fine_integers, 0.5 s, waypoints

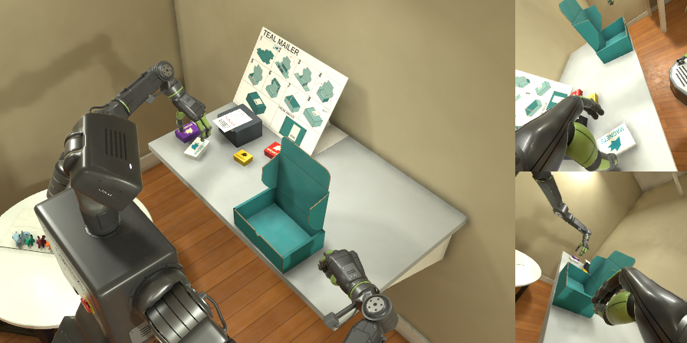R 451 -205 937, 18 60 -78, 22 75 62, 0, tips 15 41 124, 23 50 125, 6 49 125, -10 41 60, -22 40 55. L 519 479 895, -1 1 -100, -41 91 2, 71, tips 15 -4 124, 24 -89 125, 6 -89 125, -10 -40 66, -22 -39 59. Base. Camera -168 -710 2047, 45 55 -70, 77 -64 -1
45143,-20492,93722,4105,28489,9921,0,1502,4108,12383,2348,4987,12506,598,4927,12490,-958,4127,6025,-2163,4039,5511,51931,47903,89475,6525,-30697,-251,7050,1487,-390,12429,2352,-8932,12530,637,-8948,12537,-992,-3993,6625,-2166,-3930,5939,0,0,0

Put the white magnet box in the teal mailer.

45185,-20489,93701,4106,28492,9914,0,1500,4453,12256,2296,4815,12442,586,4806,12391,-965,4139,6010,-2136,4038,5528,52011,47869,82101,6518,-30673,-54,7003,1493,-435,12411,2348,-8881,12524,634,-9011,12548,-996,-3998,6553,-2146,-3931,5943,0,11,1
